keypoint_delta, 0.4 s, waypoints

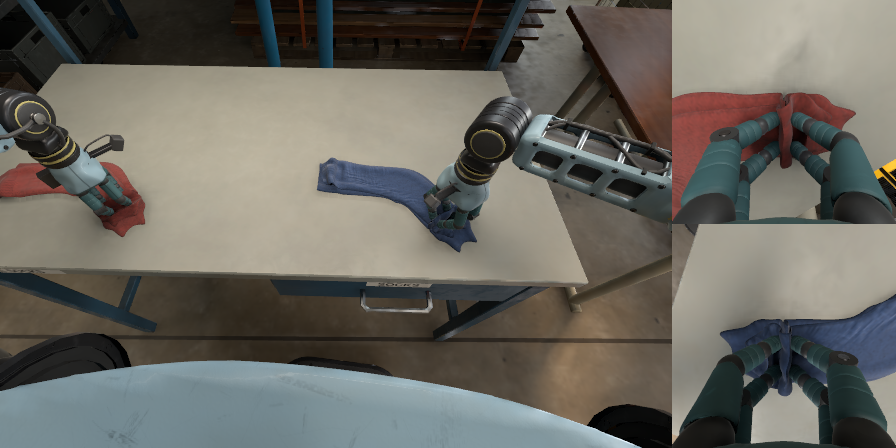R 220 507 311, 0 100 0, -56 0 83, 5, tips 19 -9 131, 19 13 132, -19 12 132, -19 -9 132. L -458 508 346, 0 100 0, 66 0 -75, 9, tips 18 14 131, 19 -11 131, -19 -9 131, -19 13 131. Base. Head 7 60. Camera 1346, 0 87 50, 100 0 0

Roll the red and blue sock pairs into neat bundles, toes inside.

R501493499491501513496499504t500512495i500483493m500483492r500515492 L501493498486500516498498503t500492497i500513495m500514493r500485494 B500500500
